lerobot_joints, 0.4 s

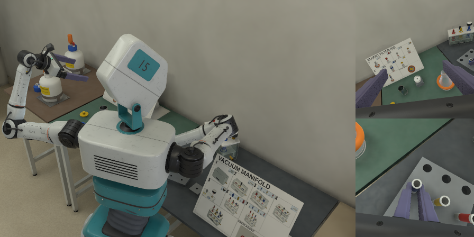R joints 85 15 -121 112 -147 66 105, 455 -9 49, 55 14 -82, 25 -97 0, 14. L joints 9 74 50 110 -74 93 -21, 410 414 506, 74 -43 -51, -59 -78 -20, 128. Torso joints 400. Base. Camera -985 -523 1416, 77 25 -59, 32 -95 2
{"right_j1.pos": 85.1, "right_j2.pos": 15.3, "right_j3.pos": -121.4, "right_j4.pos": 111.9, "right_j5.pos": -146.7, "right_j6.pos": 66.1, "right_j7.pos": 105.2, "right_grip.pos": 11, "left_j1.pos": 9.1, "left_j2.pos": 73.8, "left_j3.pos": 50.4, "left_j4.pos": 109.9, "left_j5.pos": -74.2, "left_j6.pos": 92.6, "left_j7.pos": -20.5, "left_grip.pos": 100, "t1.pos": 399.5, "forward.pos": 0.0, "left.pos": 0.0, "turn_left.pos": 0.0}

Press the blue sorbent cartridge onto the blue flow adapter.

{"right_j1.pos": 85.8, "right_j2.pos": 15.6, "right_j3.pos": -120.9, "right_j4.pos": 112.5, "right_j5.pos": -145.9, "right_j6.pos": 66.4, "right_j7.pos": 104.8, "right_grip.pos": 0, "left_j1.pos": 9.1, "left_j2.pos": 73.8, "left_j3.pos": 50.5, "left_j4.pos": 109.9, "left_j5.pos": -74.2, "left_j6.pos": 92.6, "left_j7.pos": -20.5, "left_grip.pos": 100, "t1.pos": 399.6, "forward.pos": -0.1, "left.pos": 0.0, "turn_left.pos": 0.0}
